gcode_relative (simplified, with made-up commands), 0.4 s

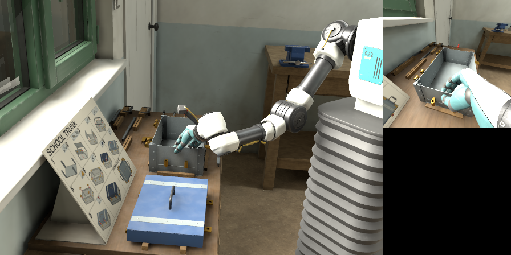R 562 -362 119, 37 -42 -83, -68 -73 6, 2, tips 15 38 123, 24 54 125, 6 55 125, -10 38 59, -21 38 54. Base. Camera 1339 761 765, -55 -74 -38, -81 58 4

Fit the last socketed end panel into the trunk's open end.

G91 G1 X0.2 Y-0.2 Z12.2 A0.0 B0.0 C0.0 S13.5
M100 (thumb) -0.1 -2.7 1.0
M100 (index) -0.1 4.7 0.0
M100 (middle) 0.0 4.1 0.0
M100 (ring) 0.3 1.9 5.1
M100 (little) 0.2 0.9 6.2
